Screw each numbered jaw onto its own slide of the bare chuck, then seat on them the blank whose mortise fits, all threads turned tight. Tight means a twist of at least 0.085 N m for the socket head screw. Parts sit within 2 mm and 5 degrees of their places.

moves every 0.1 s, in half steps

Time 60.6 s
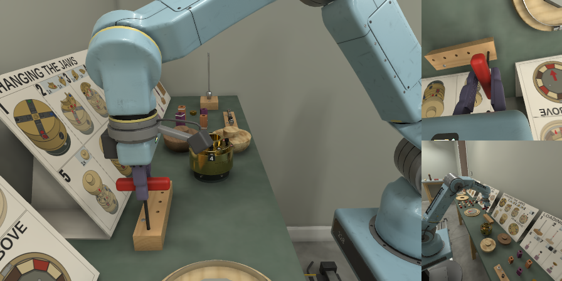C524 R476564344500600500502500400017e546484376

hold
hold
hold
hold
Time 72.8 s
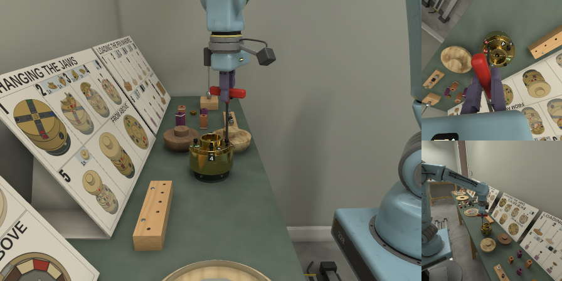C524 R509543402500600500445500416015e585467385

R496502506502600500500
R496500508500602502500
R498502508502602500500
R498502508502602500500
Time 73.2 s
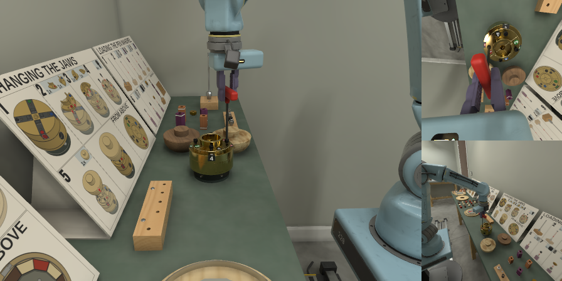C524 R508543403500600500403500477015e584468385

R499502510500600500500
R501502510500602500500
R502502508502602500500
R504502508502602500500
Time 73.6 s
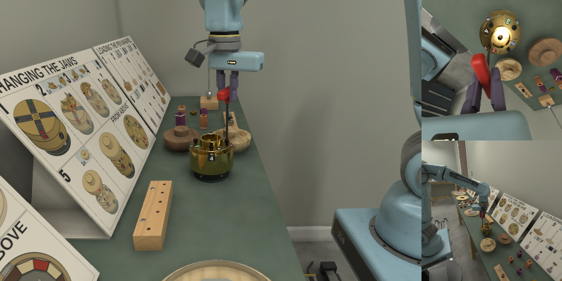C524 R508543404500600500414500551015e583468384

R504502508502600500500
R506502506502600500500
R506502504502602500500
R508502504502602500500
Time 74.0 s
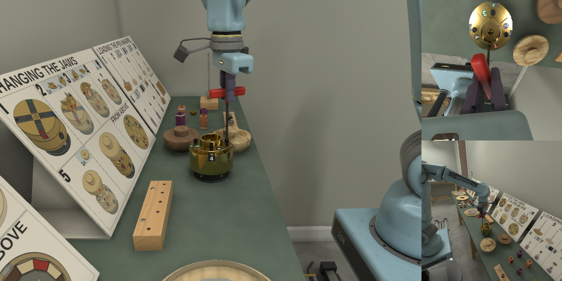C524 R509543405500600500473500596015e584467383

R508502502500602500500
R508502500502602500500
R506502500502592500500
R504502500500554500500
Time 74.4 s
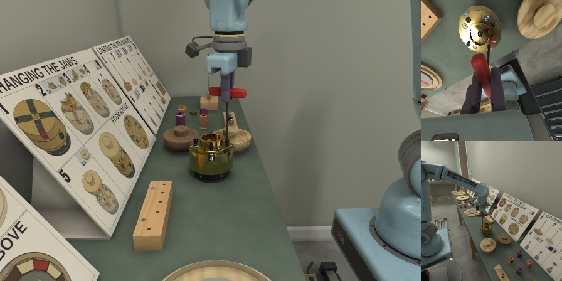C524 R511543405500600500540500592015e585467381

R502502502500518500500
hold
hold
R500496500502494498500
